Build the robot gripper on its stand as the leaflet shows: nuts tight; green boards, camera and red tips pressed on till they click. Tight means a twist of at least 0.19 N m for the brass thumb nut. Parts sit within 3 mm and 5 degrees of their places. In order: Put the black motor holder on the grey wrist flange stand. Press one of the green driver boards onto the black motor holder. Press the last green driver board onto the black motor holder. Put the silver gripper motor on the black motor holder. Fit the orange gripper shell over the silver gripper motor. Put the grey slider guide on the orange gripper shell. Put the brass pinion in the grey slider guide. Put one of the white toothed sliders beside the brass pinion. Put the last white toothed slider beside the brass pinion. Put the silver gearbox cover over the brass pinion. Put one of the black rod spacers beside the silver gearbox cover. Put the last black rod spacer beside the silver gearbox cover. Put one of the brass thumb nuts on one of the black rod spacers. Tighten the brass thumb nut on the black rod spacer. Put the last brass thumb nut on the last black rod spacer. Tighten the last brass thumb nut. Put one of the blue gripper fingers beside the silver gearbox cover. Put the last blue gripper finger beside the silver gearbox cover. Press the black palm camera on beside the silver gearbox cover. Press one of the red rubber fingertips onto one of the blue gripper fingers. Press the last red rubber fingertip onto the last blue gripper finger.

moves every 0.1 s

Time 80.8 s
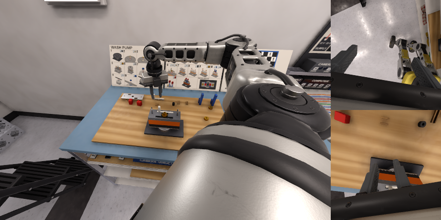C545 R486593366500600500598500522030e555533344 L393534197500600500563500578110e425496135 E449545

R494512527501544500500
R494512526501544500500
R495512526501544500500
R495513527501544500500e484501504
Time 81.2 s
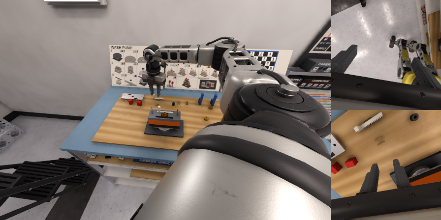C545 R484599377500600500590500456030e549535346 L393534197500600500563500578110e425496134 E449545

R494513527500544500500
R494512527500544501500
R495512526501543500500
R495513526501543500500
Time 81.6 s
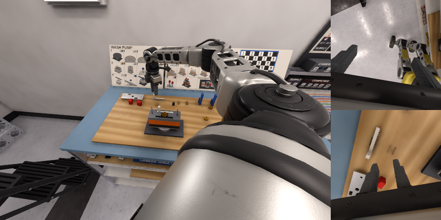C545 R481604389500600500543500410030e540537348 L393533197500600500563500578110e425496135 E449545

R494513526501544500500
R495511523500538500500
R496507517500528500500
R498504510501517500500
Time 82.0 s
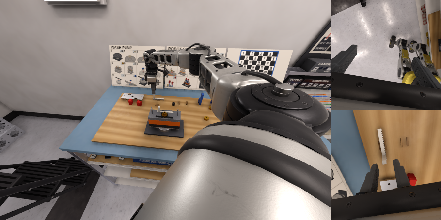C545 R479608398500600499494499400030e530540348 L393534197500600500563500578110e425496134 E449545

R499502505501507500500
hold
R500500500
hold
R500504500
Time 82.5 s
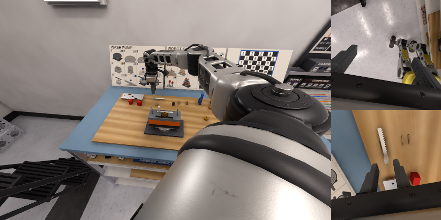C545 R479609399500600500490500400030e528540348 L393534197500600500563500578110e425496135 E449545

R499512499
R498519499
R499521500
R500517500
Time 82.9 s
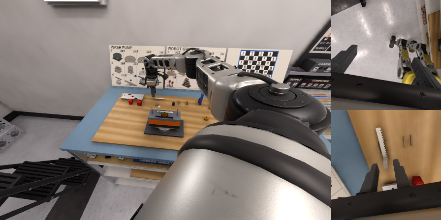C545 R479617398500600500490500400030e526544347 L393534197500600500563500578110e425496134 E449545

R500511500
R500506500
hold
hold
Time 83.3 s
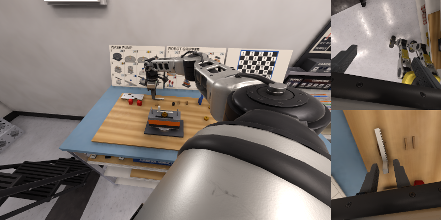C545 R479619398500600500491500400030e526545347 L393534197500600500563500578110e425496135 E449545

R500500500500501500470
hold
R500500500500500500500
hold
hold
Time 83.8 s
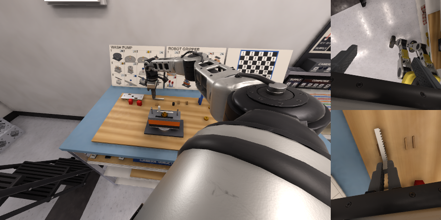C545 R479619398500600500490500401009e526545347 L393534197500600500563500578110e425496135 E449545

hold
R500486500
R501473498500497500500
R505469488500483500500
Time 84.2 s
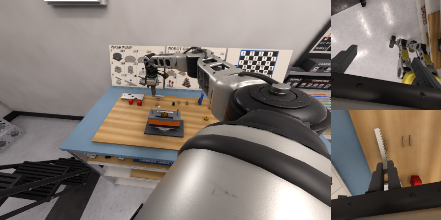C545 R479612397500600500495500400009e528542347 L393534197500600500563500578110e425496135 E449545

R509472477500468500500
R512476471500460500500e537484499
R512481468499456500500
R512484467499455500500
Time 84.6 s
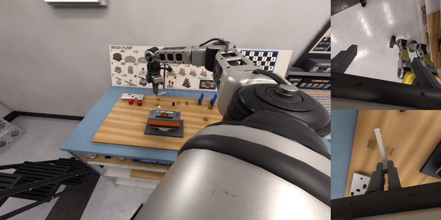C545 R484602384500600501554501416009e543536347 L393534197500600500563500578110e425496135 E449545

R512485468499456500500
R512484468499456499500
R512484468500455499500
R512484468500455500500
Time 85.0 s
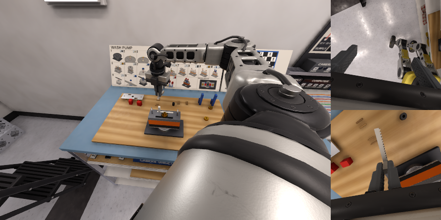C545 R490595370500600501595500468009e555534344 L393534197500600500563500578110e425496134 E449545

R512484468499456500500
R512484468499456500500
R512484468499456499500
R512484468499456499500
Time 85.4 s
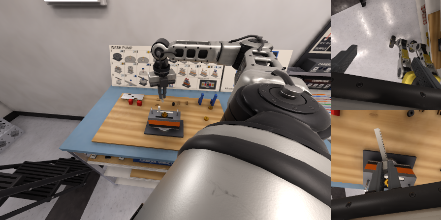C545 R495588356500600501594500534009e564533341 L393534197500600500563500578110e425496134 E449545

R512484468499455500500
R512485469499455500500
R512488469500456500500
R512495468500456500500
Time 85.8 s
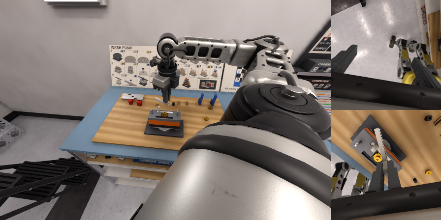C545 R501582341499600501544500590009e573533336 L393534197500600500563500578110e425496134 E449545

R511504469499458500500
R509515477499468499500
R506520485500479499500
R502514492500489500500
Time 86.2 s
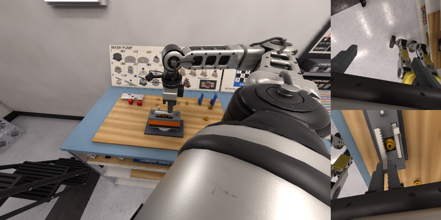C545 R504588333500600500511500599009e576533334 L393534197500600500563500578110e425496134 E449545

hold
hold
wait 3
R500500501
hold
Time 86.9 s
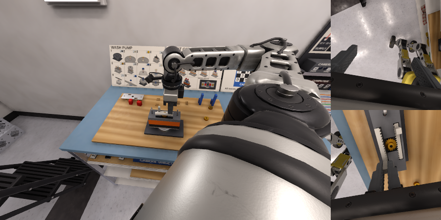C545 R504589333500600500510500599009e576533334 L393534197500600500563500578110e425496134 E449545

R500501501
hold
R500500500
R500501500
R500505500
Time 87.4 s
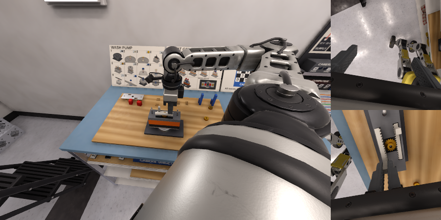C545 R504589333500600500510500599009e576533334 L393534197500600500563500578110e425496134 E449545

R501510499
R500511500
R500509500
R500507500
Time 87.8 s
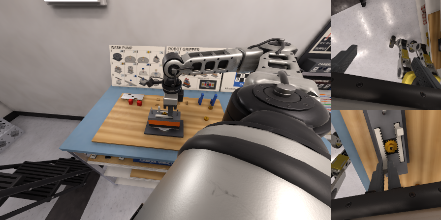C545 R504593333500600500510500599009e576534334 L393534197500600500563500578110e425496134 E449545

R500507500
R500507500
R500506500
R500503500
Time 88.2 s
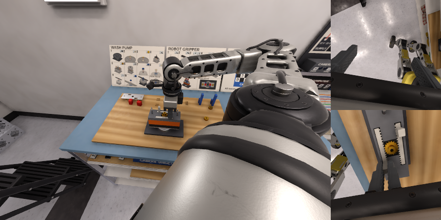C545 R504596333500600500510500599009e576534334 L393534197500600500563500578110e425496134 E449545

hold
hold
R500501500499500500510
hold
hold
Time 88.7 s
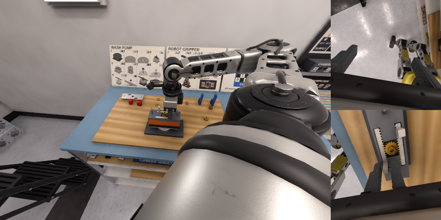C545 R504596333500600499510501599019e576534334 L393534197500600500563500578110e425496134 E449545

hold
R500494500
R500484500
R500477500
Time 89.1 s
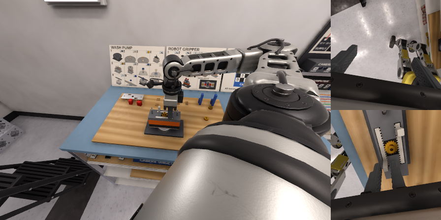C545 R504592333500600499510501599019e576533334 L393534197500600500563500578110e425496134 E449545

R500475499
R500481500
R500492500
hold
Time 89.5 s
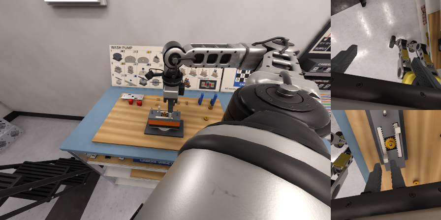C545 R504585333500600500510500599019e576533334 L393534197500600500563500578110e425496134 E449545

R500500500
hold
B499500503
B499500511
B500500523
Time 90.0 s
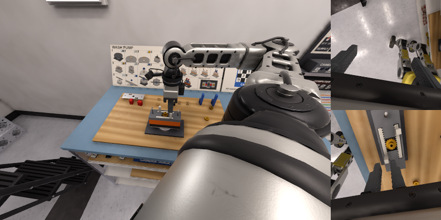C545 R504585333500600499510501599019e576533334 L393534197500600500563500578110e425496134 E449545

B500500535
B500500546
L500500499 B500500555
R499500500 B500500563
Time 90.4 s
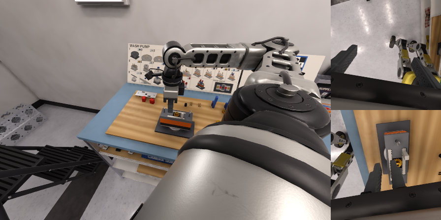C545 R504585333500600499510501599019e576533334 L393534197500600500563500578110e425496134 E449545

L500500499 B500500569
B500500574
B500500576
B500500576
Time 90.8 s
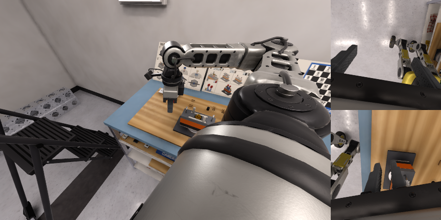C545 R503585333500600499510501599019e576533334 L393534197500600500563500578110e425496134 E449545

B500500574
B500500571
B500500565
B500500557
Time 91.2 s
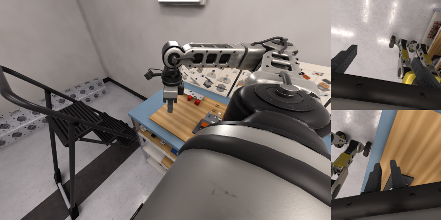C545 R504585333500600499510501599019e576533334 L393534197500600500563500578110e425496134 E449545

B500500548
B500500538
R501500500 B500500527
L500500501 B500500515
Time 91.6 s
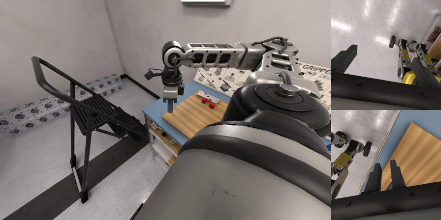C545 R504585333500600499510501599019e576533334 L393534197500600500563500578110e425496134 E449545

R501500500 L500500502 B503500505
B513500500
B528500499
B543500500
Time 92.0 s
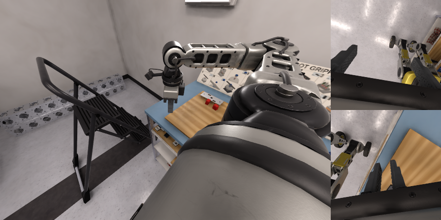C545 R504585333499600500510500599019e575533334 L393534197500600500563500578110e424496135 E449545

B552500501
B556500501
B556500500
B551500500
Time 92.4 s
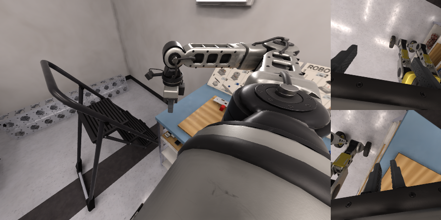C545 R504585333500600499510501599019e576533334 L393534197500600500563500578110e425496135 E449545

B540500500
B526500500
B511500500
L502499498
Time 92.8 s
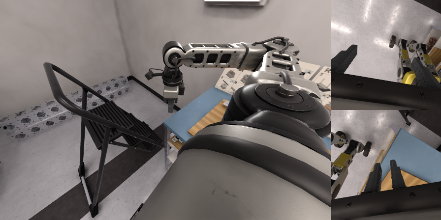C545 R504586333500600499510501599019e576533333 L393534197500600500563500578110e425495134 E449545

hold
hold
hold
hold
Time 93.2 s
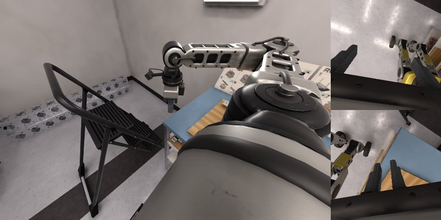C545 R504585333500600499510501599019e576533334 L393534197500600500563500578110e425496134 E449545

hold
R509503510500502500500
R520506521500505500540
R533510526500507500540
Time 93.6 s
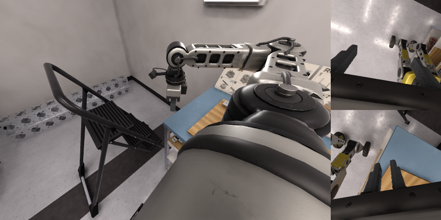C545 R508587338500600499514501599024e580533331 L393534197500600500563500578110e425496134 E449545

R544512525500508500539
R553514517500510500500
R556514510501511500500e533495456
R556514510501511500500e526497458
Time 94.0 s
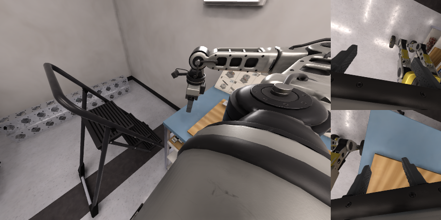C545 R530593346500600500528501596063e594530314 L393534197500600500563500578110e425496134 E449545

R555514515500510500500e519496465
R554515518500510499500e513496473
R553515521500511500500e509497479
R553515521500511500500e507500483
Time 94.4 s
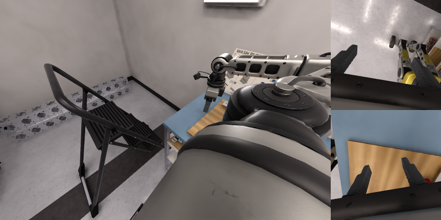C545 R553600354499600499543501590063e601529301 L393534197500600500563500578110e425496134 E449545

R553514521500510499500e505502488
R553513522501510499500e502503495
R553514521500511500500
R553514521500511500500
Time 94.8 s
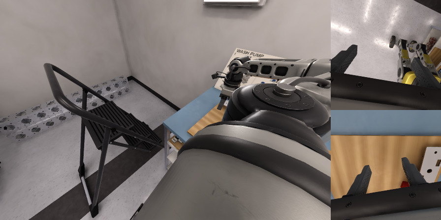C545 R577606363499600499557501582063e602530299 L393534197500600500563500578110e425496134 E449545

R553514522501510499500
R552514522501510499500e496511513
R550514521500510500500
R539513517500508500500
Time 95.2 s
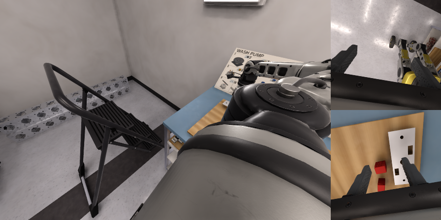C545 R600612372499600499569501572063e600534304 L393534197500600500563500578110e425496134 E449545

R526511511501505499500
R512506506
hold
hold
